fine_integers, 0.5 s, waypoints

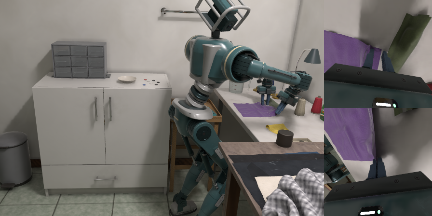R 451 -105 790, -42 13 -90, 86 -27 -44, 2. L 513 85 774, 5 -2 -100, 96 -29 5, 23. Base. Camera -842 -1400 1416, 36 87 -35, 93 -37 4
45141,-10467,79002,-22235,-16290,3781,173,51312,8522,77434,24817,18495,429,2301,0,0,0

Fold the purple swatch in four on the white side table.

45121,-10491,78889,-22285,-16325,3748,0,51252,8477,77166,25371,18903,-281,2304,-48,-9,-1
